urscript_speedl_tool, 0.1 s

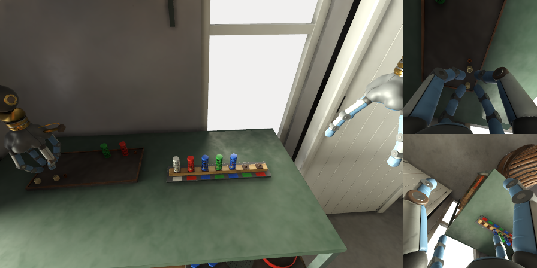R 498 350 458, 0 100 0, -99 0 10, 195, tips 0 -110 179, 109 0 179, 0 109 179, -109 0 179. L -608 556 536, 1 100 0, 91 -1 -42, 35, tips 0 27 179, 27 0 178, 0 -27 179, -27 0 179. Base. Camera 662, 0 61 79, 100 0 0

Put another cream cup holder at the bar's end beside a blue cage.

speedl(in_tool([0.000, 0.000, 0.000, 0.00, 0.00, 0.00]), a=5) # right
rq_move(0) # right
set_thumb([0.000, 0.000, 0.000]) # right
set_index([0.000, 0.000, 0.000]) # right
set_middle([0.000, 0.000, 0.000]) # right
set_ring([0.000, 0.000, 0.000]) # right
speedl(in_tool([0.000, 0.000, 0.064, 0.00, 0.00, 0.00]), a=5) # left
rq_move(223) # left
set_thumb([0.000, 0.000, 0.000]) # left
set_index([0.000, 0.000, 0.000]) # left
set_middle([0.000, 0.000, 0.000]) # left
set_ring([0.000, 0.000, 0.000]) # left
set_base([0.000, 0.000, 0.00])
